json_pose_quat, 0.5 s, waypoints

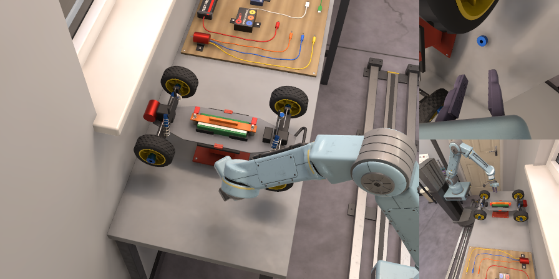R 575 -157 124, 13 -31 -94, -66 68 -32, 35. Base. Camera 473 459 1301, 14 -54 -83, -97 -23 -2
{"arm": {"position": [0.575, -0.157, 0.124], "rotation": [0.006, -0.362, 0.916, -0.170], "gripper": 0.035}, "base": [0.000, 0.000, 0.000]}

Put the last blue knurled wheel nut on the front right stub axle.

{"arm": {"position": [0.588, -0.183, 0.083], "rotation": [0.009, -0.060, 0.998, -0.029]}}
